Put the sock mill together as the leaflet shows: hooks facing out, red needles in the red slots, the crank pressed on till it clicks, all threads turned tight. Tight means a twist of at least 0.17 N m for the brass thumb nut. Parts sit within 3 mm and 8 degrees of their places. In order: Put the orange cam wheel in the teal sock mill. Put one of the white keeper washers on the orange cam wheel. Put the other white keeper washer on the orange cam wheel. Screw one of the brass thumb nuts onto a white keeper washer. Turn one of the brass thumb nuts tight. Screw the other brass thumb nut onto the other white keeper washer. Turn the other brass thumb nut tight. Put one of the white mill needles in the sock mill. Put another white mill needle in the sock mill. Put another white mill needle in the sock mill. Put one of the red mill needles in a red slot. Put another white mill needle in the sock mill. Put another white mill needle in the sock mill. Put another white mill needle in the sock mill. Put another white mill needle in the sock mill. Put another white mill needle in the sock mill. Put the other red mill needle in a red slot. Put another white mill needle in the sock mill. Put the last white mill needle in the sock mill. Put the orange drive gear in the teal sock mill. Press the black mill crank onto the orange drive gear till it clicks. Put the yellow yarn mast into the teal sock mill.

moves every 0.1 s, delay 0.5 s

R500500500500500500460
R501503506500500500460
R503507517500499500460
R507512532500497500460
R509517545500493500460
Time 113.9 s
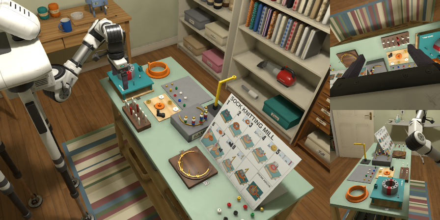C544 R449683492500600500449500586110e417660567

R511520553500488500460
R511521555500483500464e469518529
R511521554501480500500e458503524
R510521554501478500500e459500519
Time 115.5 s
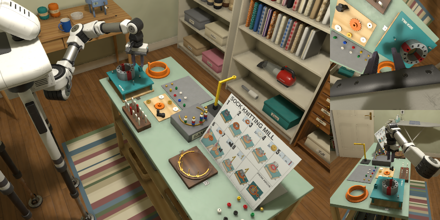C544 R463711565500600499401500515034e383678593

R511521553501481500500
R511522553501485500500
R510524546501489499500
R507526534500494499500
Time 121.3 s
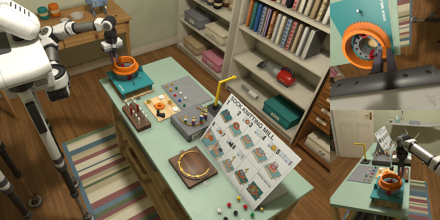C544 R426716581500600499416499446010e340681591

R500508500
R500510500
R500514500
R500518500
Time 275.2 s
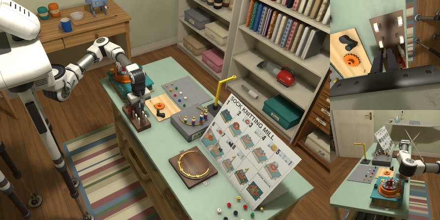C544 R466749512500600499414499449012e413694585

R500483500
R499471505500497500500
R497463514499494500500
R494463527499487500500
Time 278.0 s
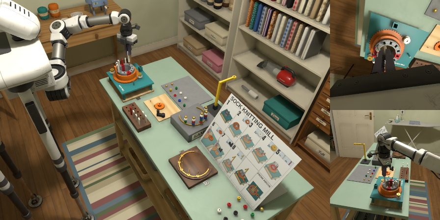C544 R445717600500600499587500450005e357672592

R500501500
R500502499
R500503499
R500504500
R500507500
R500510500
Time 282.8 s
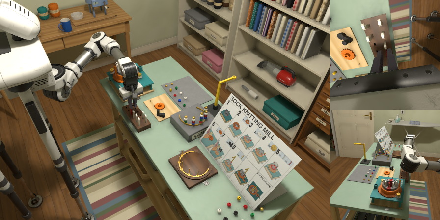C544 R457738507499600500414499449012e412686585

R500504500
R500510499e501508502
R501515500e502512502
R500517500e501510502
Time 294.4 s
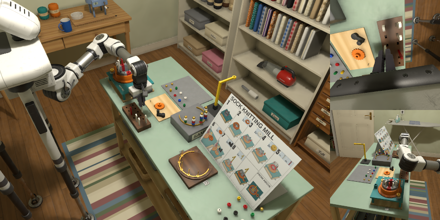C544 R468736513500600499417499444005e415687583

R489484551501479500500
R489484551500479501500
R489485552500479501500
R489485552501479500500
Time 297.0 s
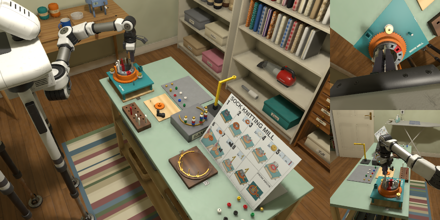C544 R451721590500600499500499400005e364683596

hold
R500501500
R500501500
hold
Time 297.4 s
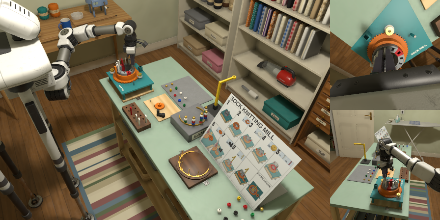C544 R451727590500600499500499400005e364686597

R500501500500500500510
R500501500500500500507
hold
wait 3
R500498500
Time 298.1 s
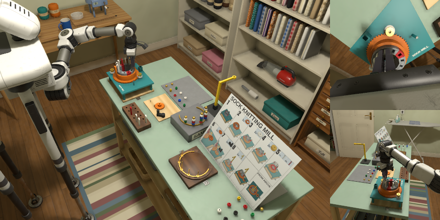C544 R451729590500600499500499400005e363688597

R500490500
R500480498
R501476492
R502479484500502500500
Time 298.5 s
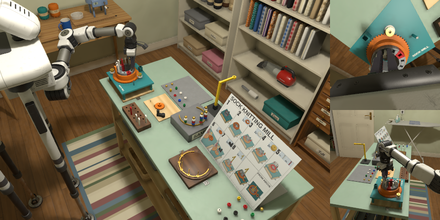C544 R451730590500600499500499400012e363688597

R504490469500506500500
R505500455500511500500
R506507447500516500500
R506509446499519500500
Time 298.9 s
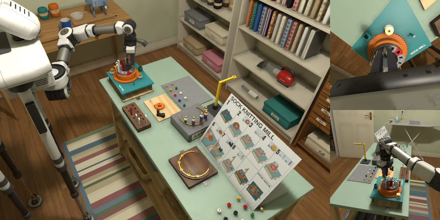C544 R451724589500600499500499400012e364685597

R505510446499521500500
R505509446500521500500
R506509446500521500500
R506509446499521500500
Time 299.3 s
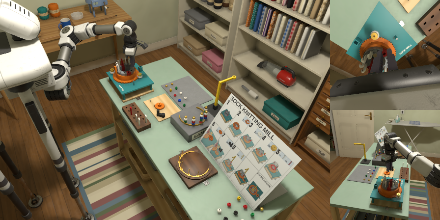C544 R453721574500600500489500401012e367682596

R506510446499521500500
R506510446500521500500
R506509446500521500500
R506509446500521500500
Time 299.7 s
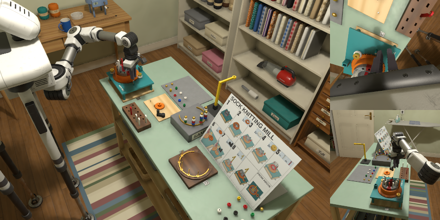C544 R455725551500600500459500409012e377683595

R506510447499519500500e544504480
R505512449499516500500e542505478
R504517459499510500500e534506480
R503521472500505500500
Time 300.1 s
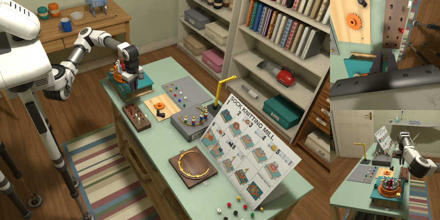C544 R458729527500600500432500426012e394683592

R502519486
R501514496
R500507500
hold
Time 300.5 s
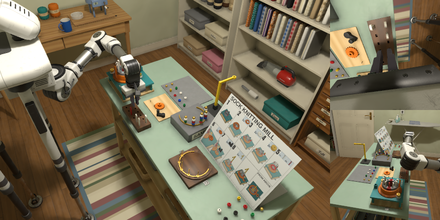C544 R460734505499600500415499447012e413683583

hold
R500504500
R500510500
R500515500
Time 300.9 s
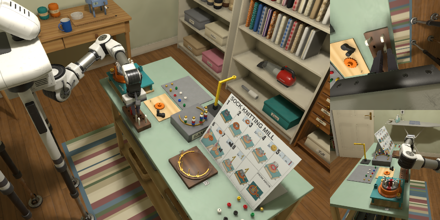C544 R461741500499600500414499449012e419686579

R500516500
R500513500
R500509500
hold
hold
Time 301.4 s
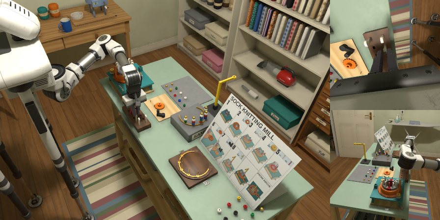C544 R461743500499600500414499449012e420687580

hold
R501500500500500500488
hold
hold
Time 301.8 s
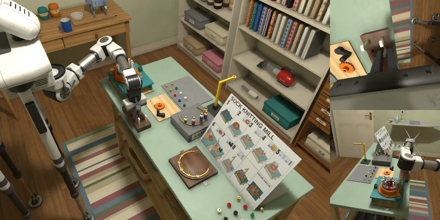C544 R461749500499600499414499449012e420690580

hold
hold
hold
R500494500
R499483500
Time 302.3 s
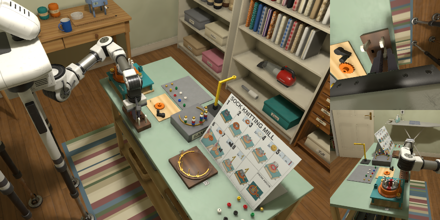C544 R461749500499600499414499449012e420690580

R500474506
R502469516500499500500
R504471531499496500500
R504476547500493500500
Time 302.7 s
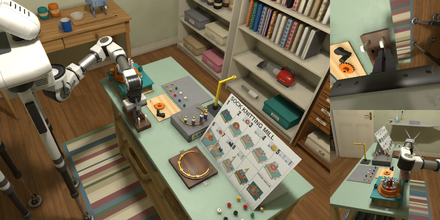C544 R461749500499600499414499449005e420690580

R503480557500490500500
R501481560500489500500
R499481560501488500500e461501517
R497482559501488501500
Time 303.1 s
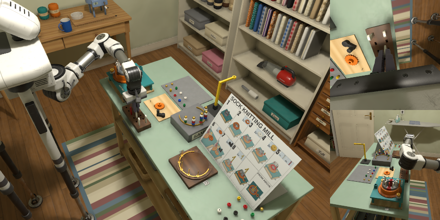C544 R462738505499600499415499448005e417686581

R494482559501488501500e462494510
R491482559501488500500e457481505
R488482558501488500500e458482503
R485482557500488500500
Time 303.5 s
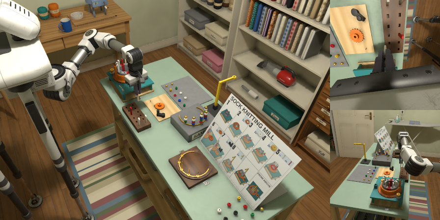C544 R463729529500600498424499435005e400684590

R484483555500489500500
R482485553501491500500
R484493544501494500500
R488504531500497500500
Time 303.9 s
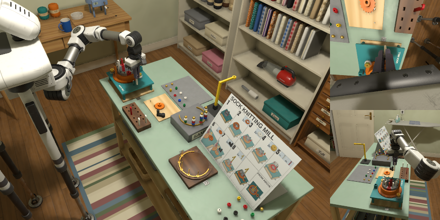C544 R460721554500600499437499423005e383681594

R493512518
R497515508
R499511501
R500505499
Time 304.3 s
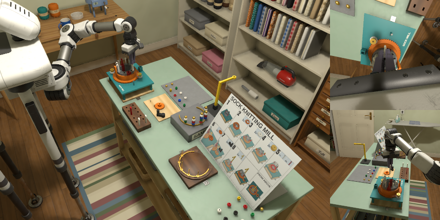C544 R452714577500600499449499414005e369679595

hold
R500500500
hold
R500501500
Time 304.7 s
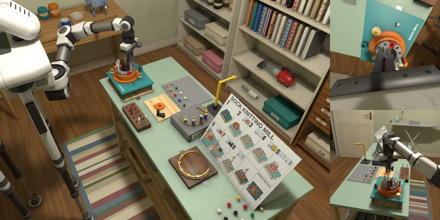C544 R449719584500600499450499413005e363682596

R501502499
R501503499
R500504500
R500507500
R500510500
R500514500
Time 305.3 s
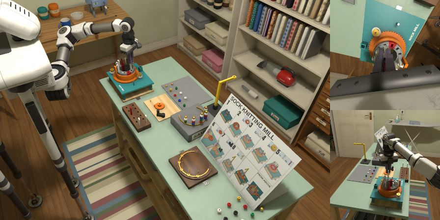C544 R449720584500600499450499413005e363683596

R500517500
R500516500
R500512500
R500506500
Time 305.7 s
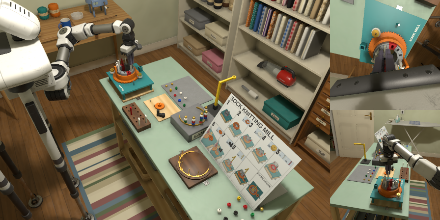C544 R450722584500600499450499413005e363684596

hold
hold
R500501501500499500510
R500501501500499500507
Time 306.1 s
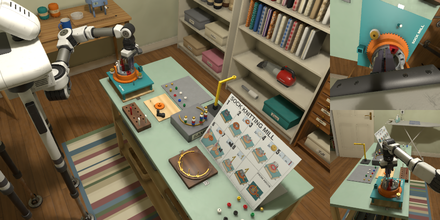C544 R450729584500600499450499413005e363687597

R500501500500500500500
R500501500
R500494500
R500484500
R500478496
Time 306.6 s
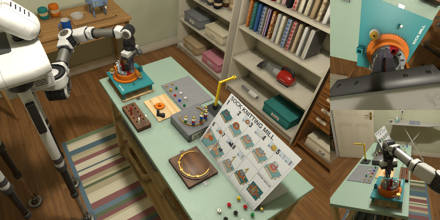C544 R450729584500600499451499413006e362687597

R500478489500501500500
R501485476500503500500
R502497459500507500500
R503507448500510500500
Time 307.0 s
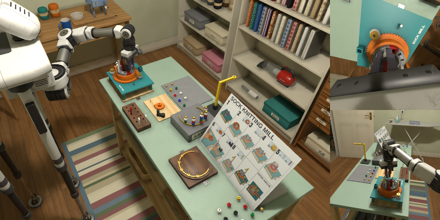C544 R450728584500600499450499413012e362687597

R503511443500512500500
R503513442500514500500
R503513442499515500500
R503513442499514501500
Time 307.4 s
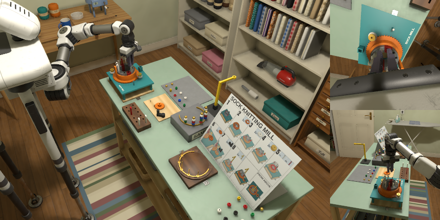C544 R450720576500600499448500415012e364683596

R503513442499514500500
R502513443500514500500
R502513444500513500500
R502517451499510500500
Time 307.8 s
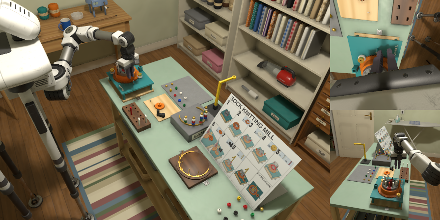C544 R451725552500600500432500426012e372682596

R502522464499506500500
R501522479499503500500
R501517491
R500510498
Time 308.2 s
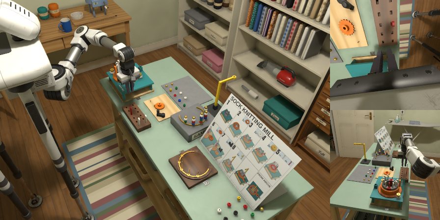C544 R452731527500600500418500442012e388681593

R500504500
hold
hold
R500505501
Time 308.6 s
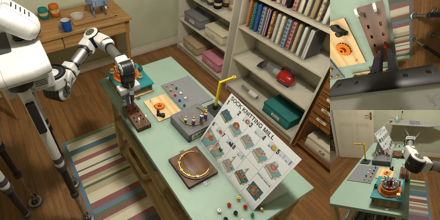C544 R453739514499600499414499449012e402682588

R500510500500499500500
R500514500
R501517500
R500514500
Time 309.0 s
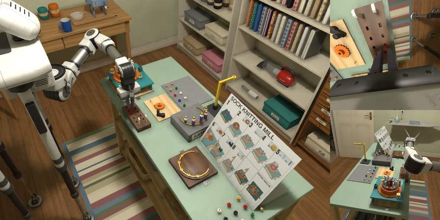C544 R453741514499600499414499449012e402683588

R500509500
hold
R500501500
hold
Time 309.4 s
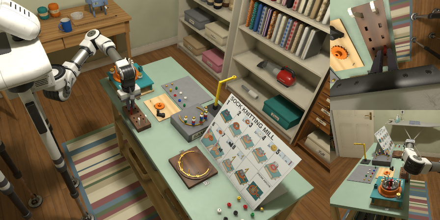C544 R453746514499600499414499448012e403684589

hold
R500500500500500500488
hold
hold
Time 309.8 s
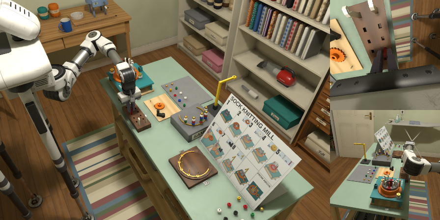C544 R453749513499600499414499448012e403686589

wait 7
R500495500
R500485500
R499475504
R498469512
R497468527500500500500
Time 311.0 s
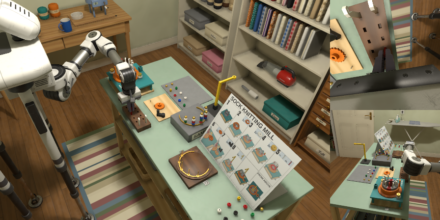C544 R453749513499600499414499448005e403686589

R496472543
R494475552e458505515
R493477556
R493478556
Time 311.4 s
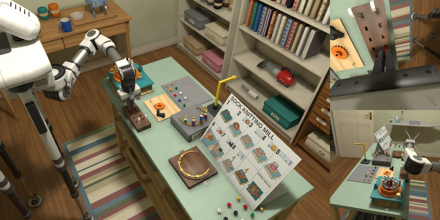C544 R453743514500600499414499448005e402684589

R493479556501501500500e461496504
R494478556e462485499
R493477556e468489498
R493479553e476498500
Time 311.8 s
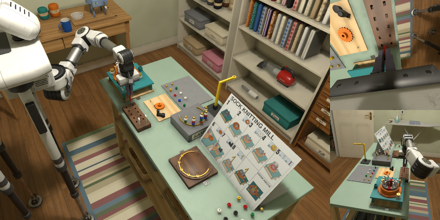C544 R451731531500600499414499448005e387683594

R494484549e479492497
R496492540e482486495
R497504527e488494497
R499512516
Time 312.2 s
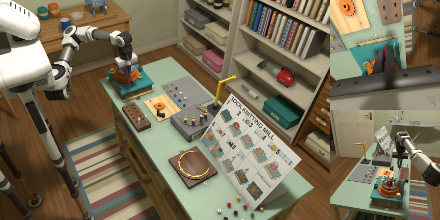C544 R448721555500600499414500449005e370681595

R500514507
R500510501
hold
hold
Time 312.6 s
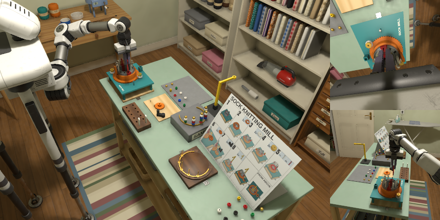C544 R445714575500600499414500449005e360678594

hold
R500501499
R500503499
R500504500
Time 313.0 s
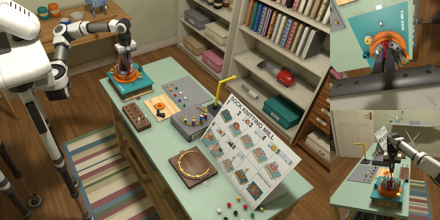C544 R445719579500600499414500449005e358680595

R500505500
R500508500
R500512500
R500516500
R500517500
